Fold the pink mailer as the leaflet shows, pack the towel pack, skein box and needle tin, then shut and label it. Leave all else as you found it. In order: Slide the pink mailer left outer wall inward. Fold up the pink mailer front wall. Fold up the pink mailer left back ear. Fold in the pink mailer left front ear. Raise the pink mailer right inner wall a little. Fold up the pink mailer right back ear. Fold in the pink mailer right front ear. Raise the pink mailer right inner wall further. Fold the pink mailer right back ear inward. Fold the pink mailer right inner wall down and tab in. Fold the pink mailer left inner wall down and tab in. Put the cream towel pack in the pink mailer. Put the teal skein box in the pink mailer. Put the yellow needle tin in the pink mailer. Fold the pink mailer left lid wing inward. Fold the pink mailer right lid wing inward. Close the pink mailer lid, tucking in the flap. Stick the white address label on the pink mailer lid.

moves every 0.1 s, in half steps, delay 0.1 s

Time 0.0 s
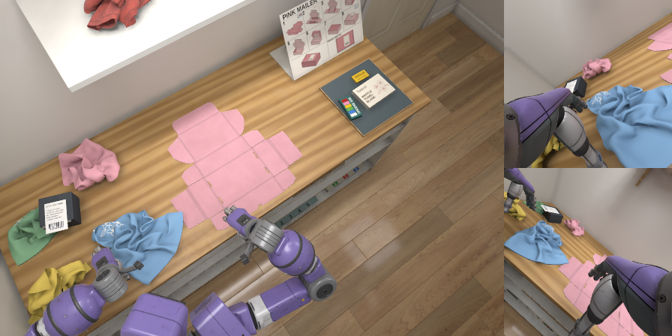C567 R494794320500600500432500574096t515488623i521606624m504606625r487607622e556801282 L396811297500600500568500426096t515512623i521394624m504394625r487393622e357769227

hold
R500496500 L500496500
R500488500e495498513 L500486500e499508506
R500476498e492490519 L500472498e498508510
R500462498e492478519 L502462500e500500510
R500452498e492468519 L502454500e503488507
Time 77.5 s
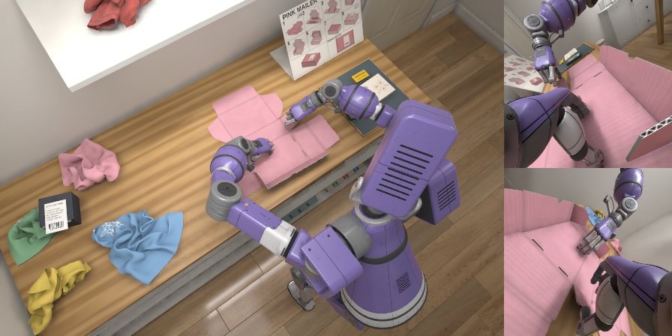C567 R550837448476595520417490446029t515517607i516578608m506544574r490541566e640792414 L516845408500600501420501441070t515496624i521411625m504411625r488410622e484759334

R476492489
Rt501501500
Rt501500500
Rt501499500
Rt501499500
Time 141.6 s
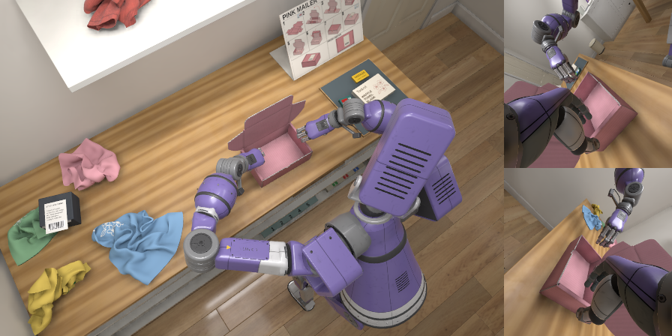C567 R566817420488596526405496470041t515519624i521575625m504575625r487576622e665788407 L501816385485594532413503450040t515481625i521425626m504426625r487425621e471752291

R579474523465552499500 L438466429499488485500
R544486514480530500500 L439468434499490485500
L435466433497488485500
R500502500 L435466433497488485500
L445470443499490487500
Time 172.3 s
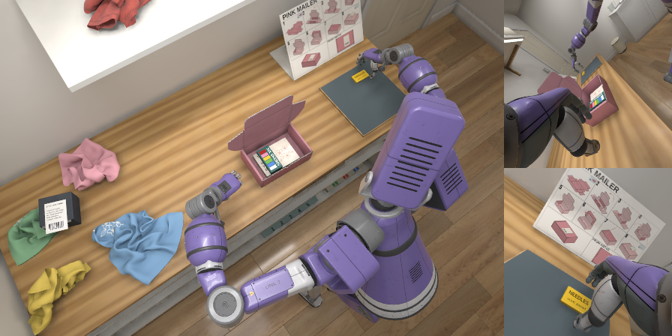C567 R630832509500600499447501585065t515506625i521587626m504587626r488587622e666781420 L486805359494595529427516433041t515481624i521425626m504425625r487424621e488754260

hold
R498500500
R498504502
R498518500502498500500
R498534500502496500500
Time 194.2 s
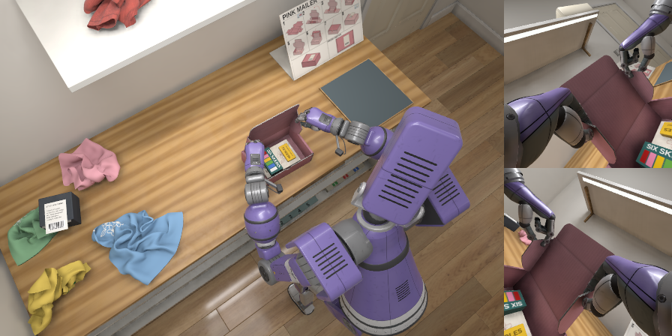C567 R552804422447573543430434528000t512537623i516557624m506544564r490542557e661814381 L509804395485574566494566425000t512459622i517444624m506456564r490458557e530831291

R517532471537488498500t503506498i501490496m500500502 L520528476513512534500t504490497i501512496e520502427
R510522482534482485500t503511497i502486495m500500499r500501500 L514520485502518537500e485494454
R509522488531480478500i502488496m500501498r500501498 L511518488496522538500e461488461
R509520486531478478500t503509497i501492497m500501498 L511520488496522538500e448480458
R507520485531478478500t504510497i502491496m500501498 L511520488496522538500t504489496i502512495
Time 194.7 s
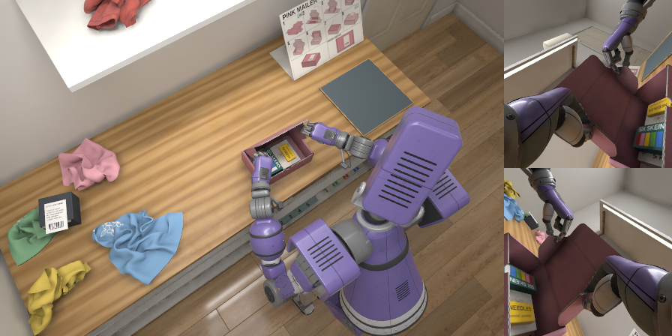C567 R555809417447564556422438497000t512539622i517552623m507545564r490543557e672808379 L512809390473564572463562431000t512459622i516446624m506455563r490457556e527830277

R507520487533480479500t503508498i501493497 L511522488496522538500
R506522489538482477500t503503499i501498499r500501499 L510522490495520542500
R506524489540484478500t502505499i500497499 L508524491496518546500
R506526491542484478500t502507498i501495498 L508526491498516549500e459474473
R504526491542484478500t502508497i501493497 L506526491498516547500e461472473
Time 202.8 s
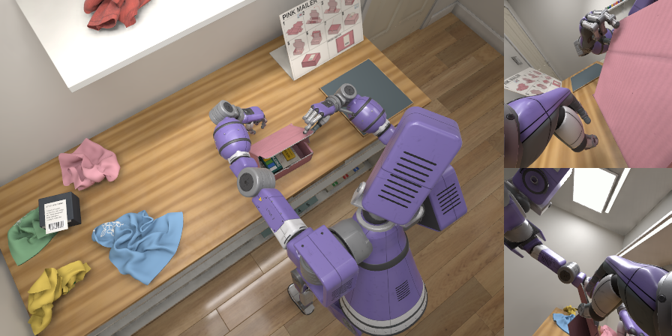C567 R556793409441547434461412472014t515526624i515567625m506544574r490540566e642804399 L512822428518598497417514447013t515473625i515433626m506456574r490460566e508773353

R501502494535488520500
R504508491537494520500
R507512487538498523500
R509514488538500523500e517502496
R509514488538500523500t497501500e520500494
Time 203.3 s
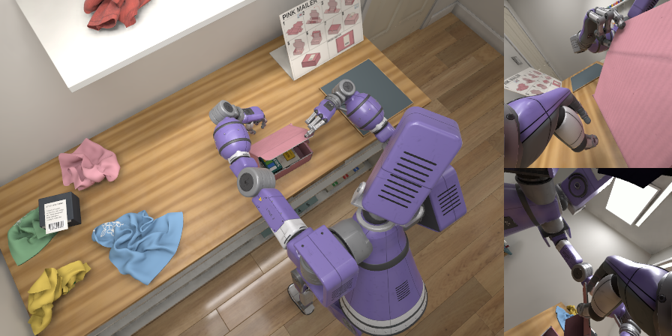C567 R557795407434554448479420444016t517525624i515568625m506544574r490540566e641804399 L512822428519598497417514447013t515473625i515433626m506456574r490460566e508773353

R509514488538498523500i501499500e518502494
R506514489540498523500t496502500i501498500
R504518491538498523500t495503500
R504518493538500523500t495503499
R503518495540500523500t494504499i501497500 L500500500
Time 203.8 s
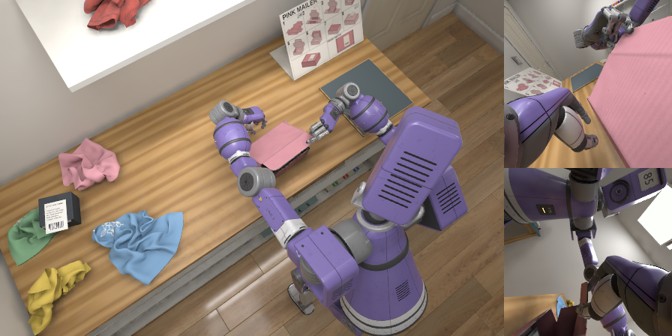C567 R558799405423554465494440420017t517524625i515569626m506544574r490540566e645806397 L512822428519598497417514447013t515473625i515433626m506456574r490460566e509773353

R503518495540500523500 L517516508
R503518495539500521500t493505498i501496499 L540534515
R502520498540500521500i501495499 L555548520
R502518502540500521500t493506498i502494499 L555546520e552492532
R500518502540500523500t491505498i502493499 L542538513e532504515
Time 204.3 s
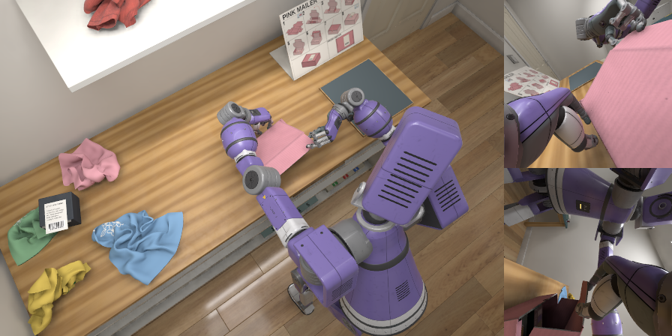C567 R558804405413546483503470405017t519526624i514571626m506544574r490540566e649809393 L521830432519598497417514447013t515473625i515434626m506456574r490460566e516774357

R498518502540500523500t494504499 L529522500i500499500e486544481
R496520501540500523500t496507499i502490498m500500498r500500498e517508487 L519518486e463564461
R495518503539498521500t496510498i502486497m500500497r500500497 L518512483500500500500i500498500e471552465
R497514503528498514500t497510498m500500497 L515510489
R499508504515500505500t496506498i502488497m500500497r500500497 Lt500501500i499497500
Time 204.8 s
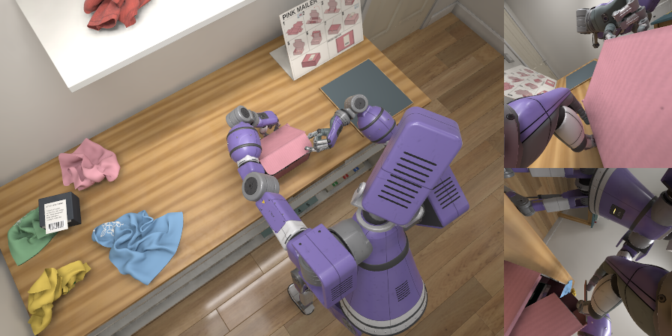C567 R558808406406532494506501400009t519532623i515568625m506544572r490541563e652811389 L527834430518598497417514447013t515473625i515434625m506456574r490460566e512783351

Rt496501499i501492498m500500497r500500497
Rt496499500i501494499m500500497
Rt496498500i501495499m500500497r500501497
Rt496498501i501496500r500501499 Li500498500
R500500502497506487500m500499500r500501500 Lt501501500
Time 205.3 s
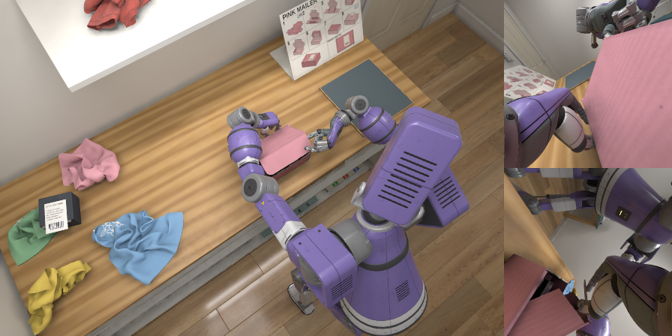C567 R557808406405532495506503400010t519531623i515568625m506544567r490541559e653811389 L527834430518598497417514447014t514473624i515433625m506456574r490460566e512784351

R501498504495514474500t496497501i500498500m500500502r500499504
R503496505495518466500t497497501i501499500r500499505 Lt502501500
R503496505495520466500t498497500m500500502r500499505
R505496505497526475500t498497500i501497499m500500502 Li500498500
R507498506501536486500i501495499m500500502r500500502
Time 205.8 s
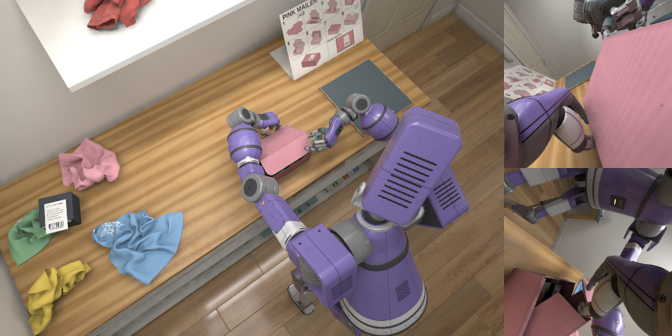C567 R558808407416553508491500400016t516527624i514572626m506544570r490540565e656807393 L527834430518598497417514447014t515474624i515433625m506456574r490460566e512784351

R509500504504544493500m500500502
R507500506507544495500t500498500i501494499m500500502 Lt501498499i501500500
R503500507515526497500t500497500i501495499m500500502 Lt501493498i501505499m500500498r500500499
R498502510527502500500t500498500m500500502 Lt501489497i502509498m500500497r500500497
R495504513533486499500t500496500i501498498m500500502 Lt501486497i502513497m500500497
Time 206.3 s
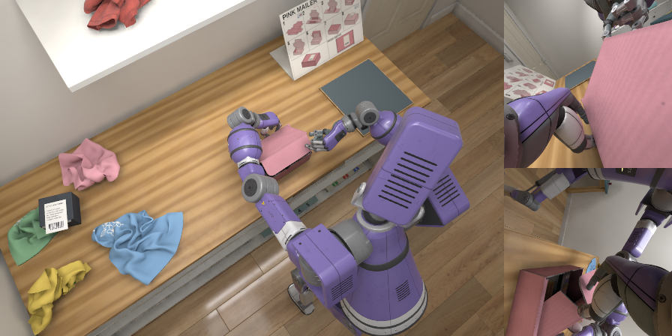C567 R560807409422553533468512406019t515524624i514573626m507543573r490540566e664805389 L527834430518598497417514447008t515468623i515435624m507456573r490460565e512784351

R495504515535482499500t500498500i502496498 Lt501490498m500500497r500500497
R495502515535480499500t501495500i502501499 Lt500497500i501506499m500500497r500500497
R495504513533480499500t501497500i502499500 Lt500504502i500499501m500500497
R493504515527478498500t500494500i501503500 Lt499507502i499497501m500500497r500500497
R490504516516474493500t500497500i501500500 Lt499511503i499493502m500501503r500500502
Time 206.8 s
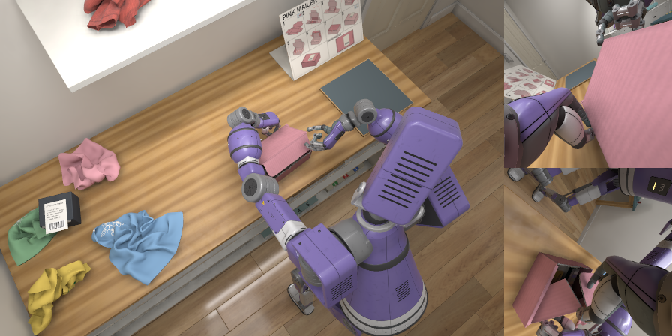C567 R559807411416544532485538409026t515519624i515576625m507543574r490540566e662803392 L527834430518598497417514447000t516463623i516441624m507456568r490460560e512784351

R488502518510472492500t500493500i502505500 Lt499510502i499490502m500500503r500500506
R488502518508472491500t500498500i501501501 L500502498i499489502
R485504511506476493500t500498500i502501501 Li499490501m499500502
R485506503504480493500t500502500i501498501 Lm499500502
R484506497504484493500t500504500i500497500 Li500494501m500500502
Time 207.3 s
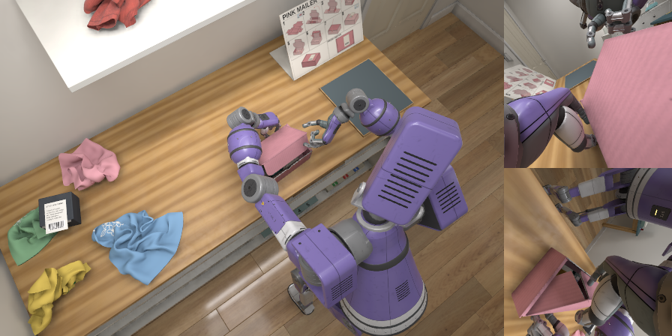C567 R556807413413547515508544411033t515514624i516581625m507543574r490540566e653801399 L527834430518598497417514447014t515473625i515432625m506456572r490460566e512784351

R485506495504484493500t500511499i500490500m500500499r500500498 Lm500500502
R485506495504484493500t501521496i501479497m500500497r500500497 Li500497501
R484506497504484493500t502525494i503474495r500500497 Li500499500
R489516494507490497500t501512497i502486497m500500497r500500497 Li501500500
R497530487510498502500t500490502i500504501m500500502r500500503 Li501501500
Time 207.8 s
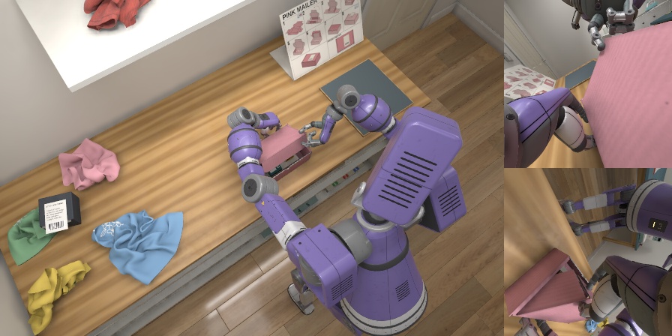C567 R553809412414552505523547415010t516531622i516568624m507543571r490540563e647799402 L527834430518598497417514447015t515473625i514429626m506457574r490460566e512784351

R504542482517504506500t499485503i499507502r500500503
R505546485521504509500t500485503i499508502m500500504 Li500502500
R507546487519502508500t501490501i500505501
R506542491511500504500t501498500i500502500 Li501503500
R503534495493500496500t501503499
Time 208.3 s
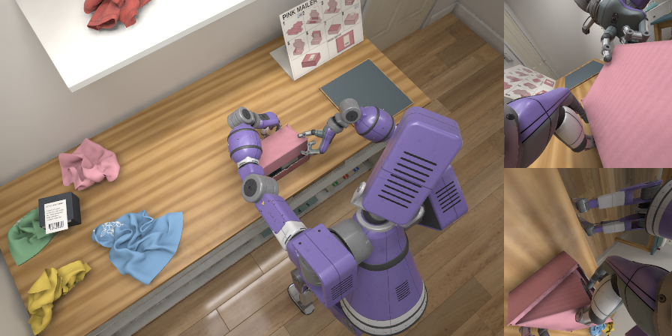C567 R555819408412545513519560422033t514513625i514578626m507543575r490540566e654804396 L527834430518598497417514447015t515474625i514431626m506457574r490460566e512784351

R500526498472498488500
R500516502472498490500t502511499i502489499m500500499r500500499 Li501503499
Rt504512499i501486498m500500497r500500498 Li501503499
Rt506514499i501485498r500500497 Li501503499
Rt507515499m500500497 Li501503499
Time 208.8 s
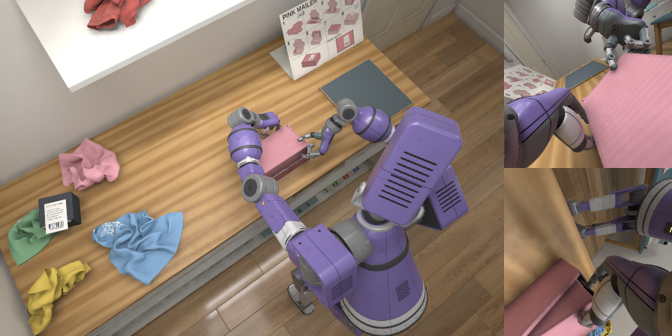C567 R555822408414551506522547415029t511515624i515574625m507544573r490540564e652804396 L527834430518598497417514446014t515474625i515432625m506457574r490460566e512784351

Rt507516498m500500497r500500498
Rt508517498i501489498m500500497r500501498 Li501503500
Rt508518498i501488498r500501498
Rt508518497i501488497m500500497r500501498
Rt508519497i501488497r500501497 Li501504500
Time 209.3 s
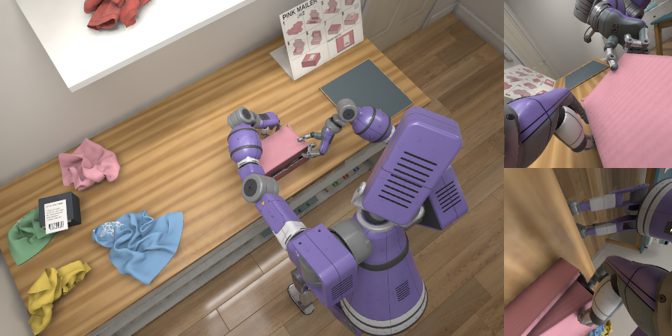C567 R555822408414551506522548415026t512517624i515571625m506546570r490542561e652804396 L527834430518598497417514446014t515474625i515432626m506457574r490460566e512784351

Rm500500497 Li501504499
R500502500487496493500t504508499i501495499m500499500r500500499
R502498500468490487500t499499500i500501500m500500502r500499502
R504492501452486484500t499497500i500502500m500500502
R504490499447484482500t500497500i500501500 Li500501500
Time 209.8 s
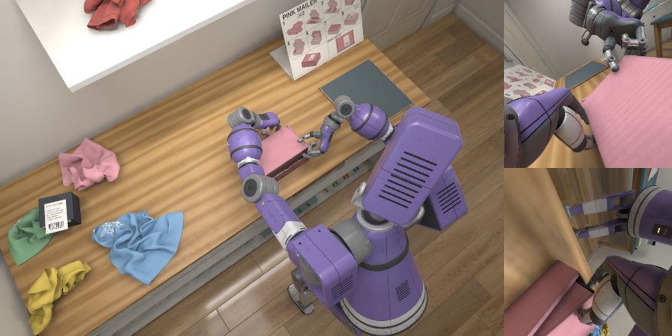C567 R556822407418556492530530409029t510516624i515574625m506546570r490541560e647803399 L527834430518598497417514447013t515473625i516435625m506457574r490460566e512784351

R503496497458486485500i500499500 L484488501500498500500
R504508493477492491500t502499500i500501500 L458468503500492500500
R504518489t504497500i500506500m500499501r500500501 L440446495500490500500i499499500
R505524487t506497501i500507501m500499503r500499503 L436438472
R504524489t507499501m500498503r500499504 L438434454i499498501
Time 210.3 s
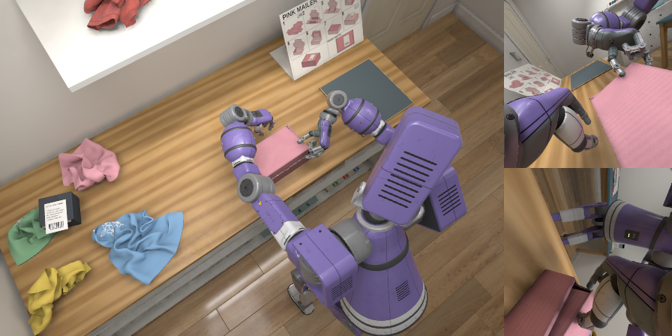C567 R557824405422558476537511408036t510510624i515578625m507545571r490541562e642804399 L517825428518598498419514443013t515473625i515434625m506456574r490460566e506781348

R504522493t508500501m500499503 L438434446
R501520496t507502501r500500502 L437442441i500499500
R500520498t507503501 L434458428
R502514498t507503500r500500501 L431472420
R502508498t506503500 L428478415
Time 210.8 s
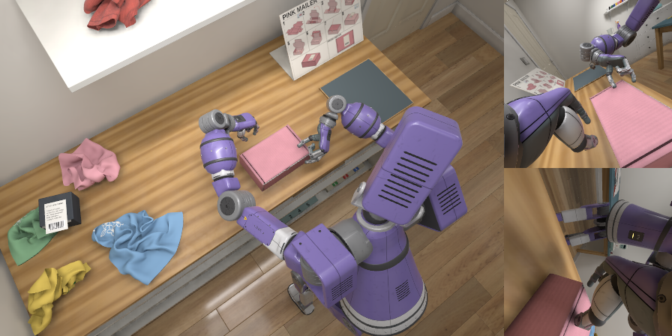C567 R558829404422558476537511408037t515510625i515580626m507544574r490540565e643806398 L500812411518598498419514443014t515473625i515433625m506456574r490460566e490781333

Rt505504500m500500501 L429476419
Rt505504500 L429478419
Rt505505500 L443480434
L473490465
hold
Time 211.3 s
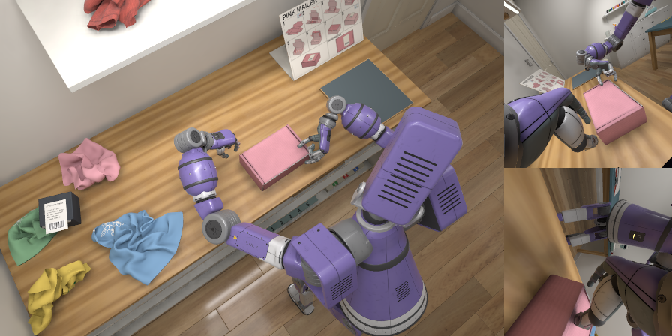C567 R558829404422558476537511408037t516510625i515580626m506544575r490540566e643806398 L486807394518598498419514443014t515473625i515433625m506456574r490460566e482781319

L502502502
Rt504505499
R502494500 L508502483501496504500i500501500
R507480504t504505499 L524502454506486510500
R511466504 L538502426509478514500t500499500
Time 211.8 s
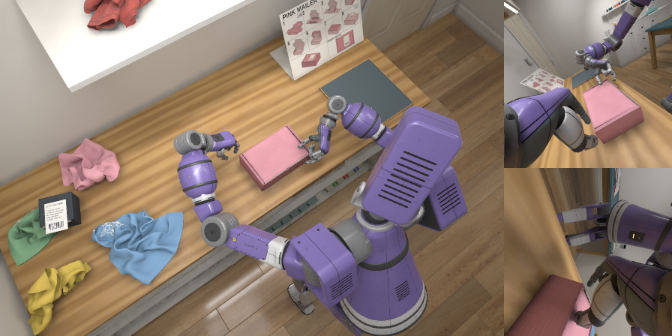C567 R559827404423559476537511408033t519514624i515580626m506544575r490540566e643805398 L488808391515599500421512440013t515473625i515434625m506456574r490460566e480783312

R511458504t498500501 L545502416511476517500e482526367
R512458511496506501500t496499501 L548502412509476516500t500498500i500501500e489510369
R511466525484522507500t496498501 L550504411509474516500t501494499i501505499m500500499r500500499
R513472535473538513500t498499500 L550504409511474517500t500499500i499500500m500500501r499500500
R512478537468546516500 L550504411511476517500t500495499i500504499m500500499r500500499
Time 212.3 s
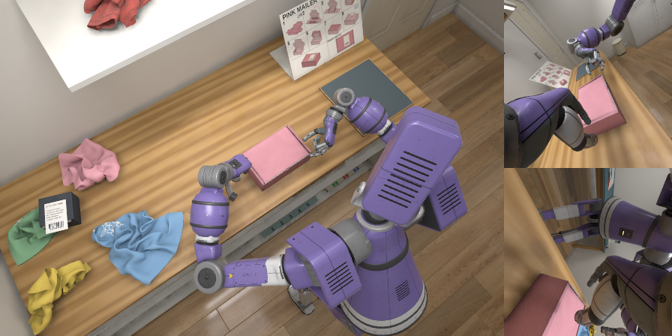C567 R561818409417553482523502403033t515514625i515580626m506544575r490540566e648804398 L499809369498599510435507424008t515469624i516437625m506457574r490460566e477784277

R512476539468548516500 L546502422509478514500t500502500i500499500m500500501r500500501
R510476539466548515500e545514471 L531502453t500501500
R508476537468546516500 Li500499501
R508476539468548516500 L500500500500500500500
R507478532472540514500
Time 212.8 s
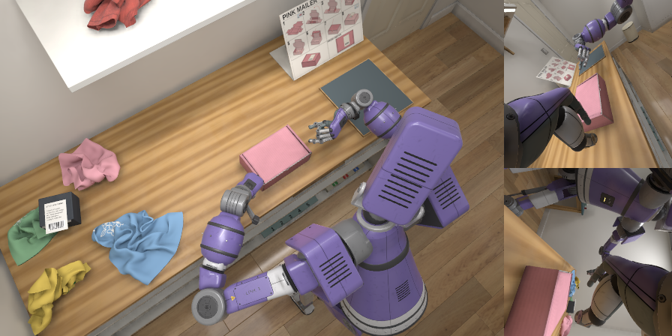C567 R563811420408540506483475405033t515514624i515580626m507544575r490540566e659808390 L505809359490598514443506418009t515470624i516435626m506457575r490460566e477774262

R506488520482524508500
R503496507
R500500502500502502500
hold
hold
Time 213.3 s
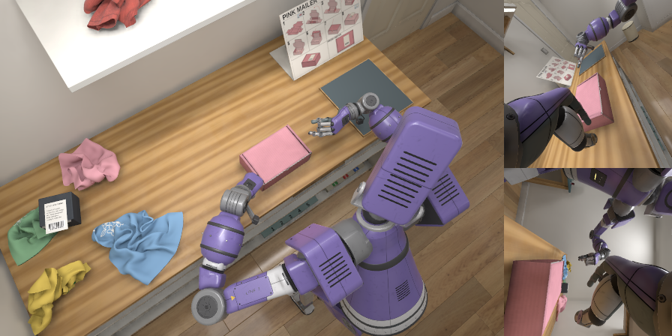C567 R564809423408537513474466410033t515513624i515580626m506544575r490540566e661809387 L505809358490598514443506418009t515470624i516436626m506457575r490460566e477774262

Ri500501500
Rt500496500i501505500m499500506
Rt500488501i504514501m499505525
Rt500479500i506520500m499529545
Rt500479498i506519498m500552542
Rt500486498i505512498m501552525
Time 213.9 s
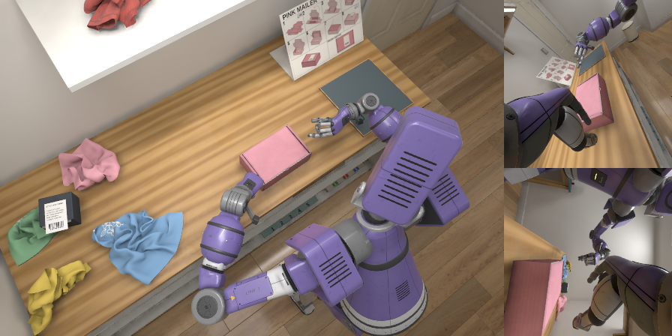C567 R564809423408536513474466409065t515498625i520598626m505557611r490540566e661809387 L505809358490598514443506418009t515470624i516436626m506457575r490460566e477774262

Rm501534506
Rm501517500
hold
R499500506496506501500t500503501i501497501m500501500
R495504522484524507500m500498500
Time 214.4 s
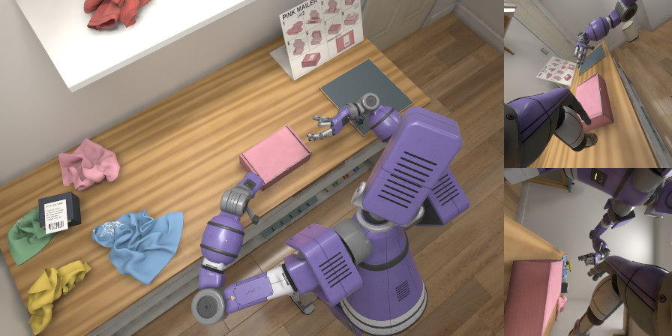C567 R564809423408536513474466410096t515488623i523606624m506605625r490540566e661810387 L505809358490598514443506418009t515470624i516436626m506457575r490460566e477774262

R494506538473540513500t500506501i500494501m500496500
R495506544468546514500t500503501i500498501m500499500
R494504546466550515500t500510502i499495501m500496500r500500499e505528458
R492506547466550515500t500503500i500497500r500500501e501526457
R492506547466550517500t500503500m500495500e495528458
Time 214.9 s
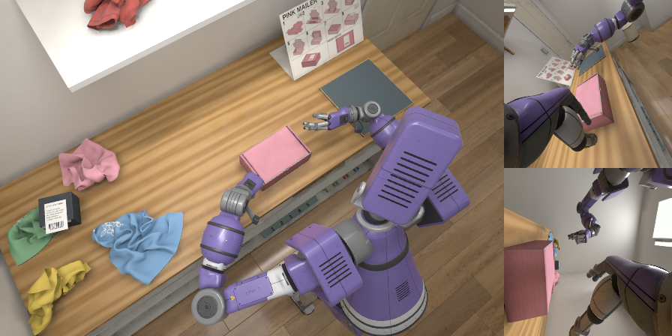C567 R563810434413533537450442435088t515497625i523599626m506601625r490540565e661816377 L505809358490598514443506418009t515470624i516436626m506457575r490460566e477774262

R492504547468550516500t500500499i500498499m500495500r500500501
R492504545466550515500t500505499i500494499m500495500
R492502547468550516500t500503500i500496500m500495500
R490504547468550516500t500506500i500495500m500492500
R487502548466550515500t500504500i500494500m500495500
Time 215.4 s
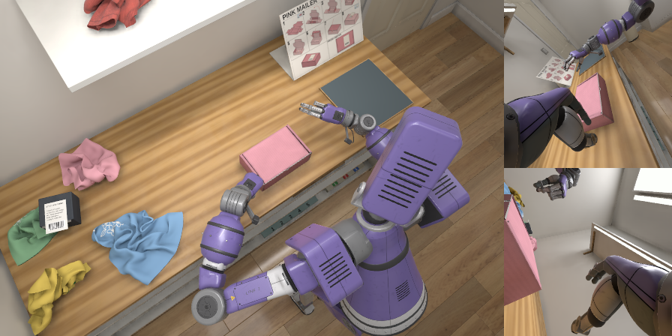C567 R561812447430537561441422480076t515501625i524593625m506593625r490540566e659821371 L505809358490598514443506418009t515470624i516436626m506457575r490460566e477774262

R486498546468548516500t500508500i500491500m500493500e523460554
R489498549468550516500t500503500i500495500m500495500e515448571
R491502549468550516500t500506500i500495500m500495500e491462561
R491504549466550513500t500503500i500495500m500495500e462486545
R491504551466550513500t500506500i500495500m500495500e440504532
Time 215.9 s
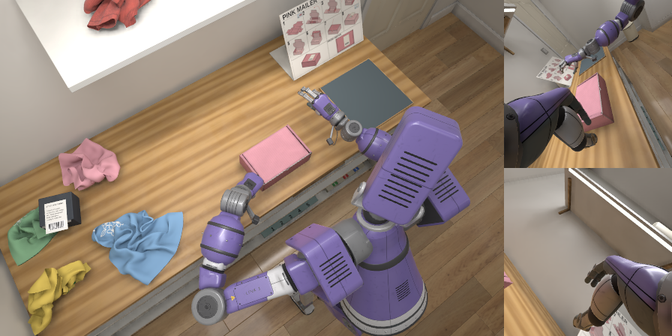C567 R559812460453549574455415528060t515509625i523583625m506584625r490540566e658813384 L505809358490598514443506418009t515470624i516436626m506457575r490460566e477774262

R489502551466550513500t500509500i500495500m500495500
R488500545468544514500t500511500i500495500m500492500
R493502525480526506500i500495500m500495500
R498500510t500504500i500495500m500495500
Rt500502500i500495500m500496500
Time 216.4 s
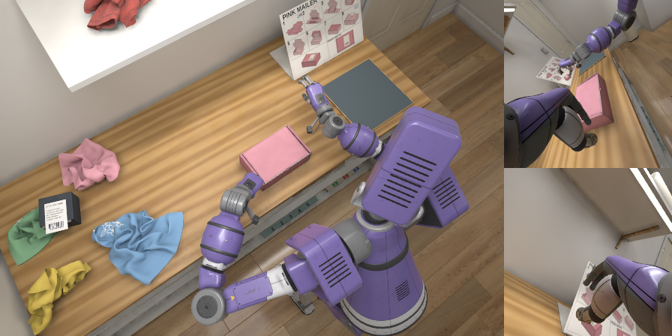C567 R558814470473563572477423559039t515521625i523575625m506575625r490540566e644815388 L505809358490598514443506418009t515470624i516436626m506457575r490460566e477774262

R500498500502500500500t500508498i500496499m500495499r500500498
Rt500500499i500499500m500499500r500500499
Rt500503500i500496500m500496500
Rt500505499i500497500m500497499
Rt500498500i500501500m500499500r500500501
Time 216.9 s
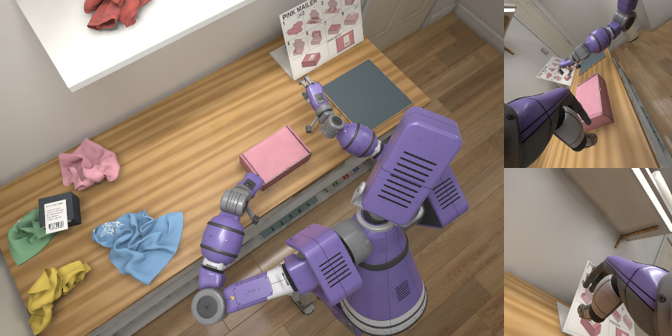C567 R558813470473563573477422559030t515524624i523570625m506570625r490540565e644815388 L505809358490598514443506418009t515470624i516436626m506457575r490460566e477774262

Rt500501500i500499500m500499500
Rt500507498i500496499m500496499r500500498
Rt500501500i500498500m500498500r500500501
Rt500505500i500498500m500497500r500500499
Rt500495502i500502501m500502501r500500501
